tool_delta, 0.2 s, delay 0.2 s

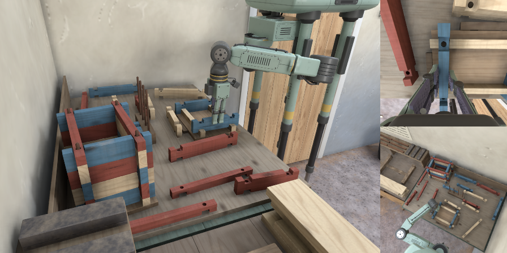R 104 450 922, -1 100 0, -36 0 93, 19. Base. Camera 1340, 1 47 88, 100 -1 0

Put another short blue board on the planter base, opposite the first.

R500500512500500500490 B500500500
